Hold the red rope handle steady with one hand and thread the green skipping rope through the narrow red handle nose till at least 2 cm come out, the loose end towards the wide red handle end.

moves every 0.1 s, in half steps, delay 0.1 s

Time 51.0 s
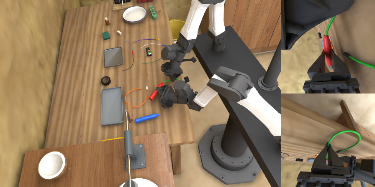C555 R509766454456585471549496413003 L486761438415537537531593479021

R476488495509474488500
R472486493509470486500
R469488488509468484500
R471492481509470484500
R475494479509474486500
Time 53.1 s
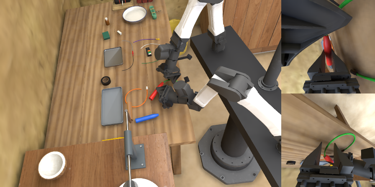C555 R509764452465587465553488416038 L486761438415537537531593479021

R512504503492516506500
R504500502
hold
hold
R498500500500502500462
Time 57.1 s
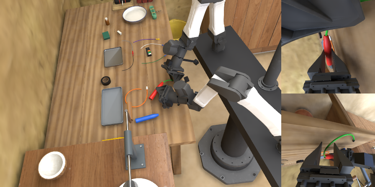C555 R511764450455576453544474414037 L486760438415537537531593480021

hold
hold
hold
hold
hold
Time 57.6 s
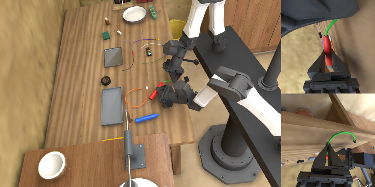C555 R511764450455576454543474414004 L486760438415537537531593480021

R496498500500500500500
R490498503504492496500
R484496505507482490500
R480492507511472485500
R476490509515468483500
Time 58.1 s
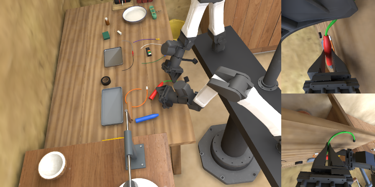C555 R510764451462580454548474416004 L486760438415537537531593480021

R474490507515464481500
R472492503515464479500
R470490494515464479500
R467490486515464479500
R471490481513468481500
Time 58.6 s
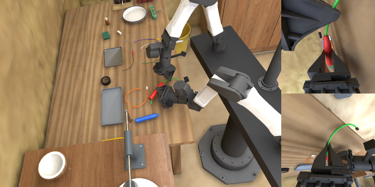C555 R504762452488590459565475428004 L486760438415537537531593480021

R475492483511474483523
R483494487508484492500
hold
hold
hold
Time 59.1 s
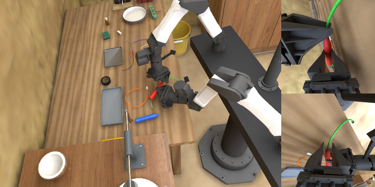C555 R500761449502593464573474437027 L486760438415536537531593480021

hold
hold
hold
R498492504
R497480510500500500506
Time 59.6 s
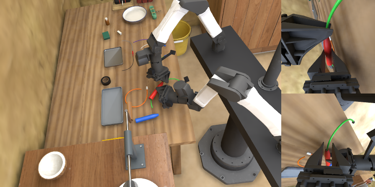C555 R500761449502593464573474437027 L486760438415536537531593480021

R499462522 L500502502498502496500
R502450538 L500502502493502490500
R511446558 L500504502487502479500
R520448573 L500504502480500471500
R526452583 L500504502478500467500
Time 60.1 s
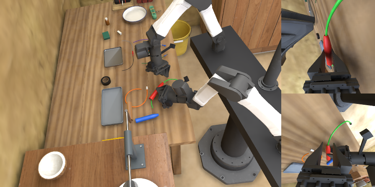C555 R500753456502593464573474436033 L486762438418544536537590476021

R531456589 L500504498476500465500
R530460587 L502504500476502463500
R528464579 L500504500476502463500
R521472559 L500506500476500463500
R516480537 L502512498476500465500
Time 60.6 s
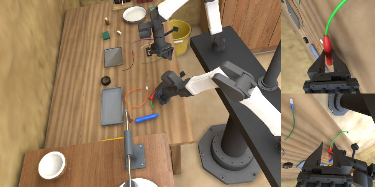C555 R507742477502593465573474436033 L486763438436573525561567458021

R509490518 L504516498478500469500
L504518498483500473500
R502498500 L504520498487500481500
L502516500493500486500
hold
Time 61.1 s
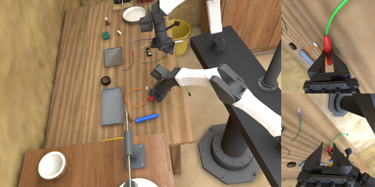C555 R508740481502593464573474436033 L487767438454588512573546449021

L500504500
hold
hold
hold
L502506500
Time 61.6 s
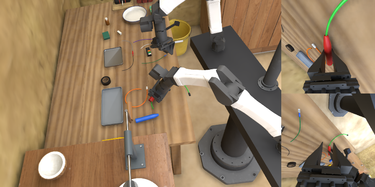C555 R508740481502593464573474436033 L487767438455589512574544449021

hold
L502508498
L502508498500500498513
hold
L504508498
hold
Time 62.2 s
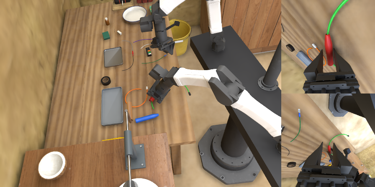C555 R508740481502593464573474436033 L486767438455588512574545449034

L504506496
L508496496
L514482495498500498505
L518464493
L518450491
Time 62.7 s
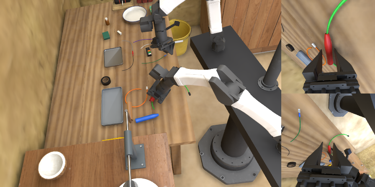C555 R508740481502593464573474436033 L488765438455589512574544449039

L523442485
L531440476
L541438470
L544436468
L541442470
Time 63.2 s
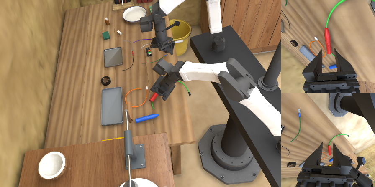C555 R508740481502593464573474436033 L495751433456589512574544449039

L533452476
L519470487
hold
hold
L502498498
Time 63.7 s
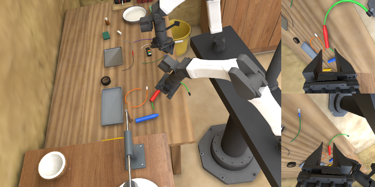C555 R508740481502593464573474436033 L499745430456589512574544449039

hold
hold
hold
hold
hold
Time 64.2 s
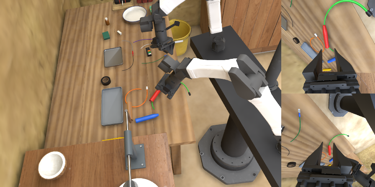C555 R508740481502593464573474436033 L499745429456589512574544449039

hold
hold
hold
hold
hold
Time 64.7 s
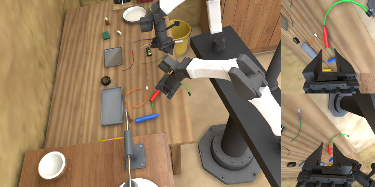C555 R508740481502593464573474436033 L499745429456589512574544449039

done
